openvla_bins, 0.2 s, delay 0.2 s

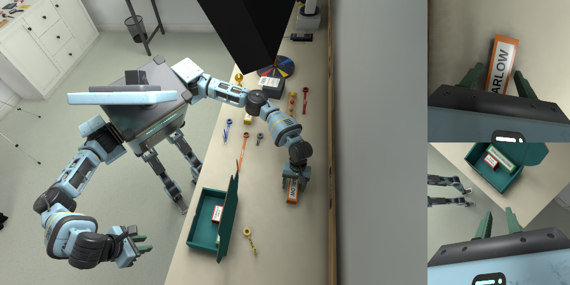R -221 327 790, 46 28 84, 62 57 -53, 30. L 359 202 1101, 6 80 59, -95 -14 27, 70. Base. Camera 1082, -14 -58 -80

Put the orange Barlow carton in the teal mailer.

128 128 128 128 128 128 69 128 128 128 128 129 130 86 128 128 128
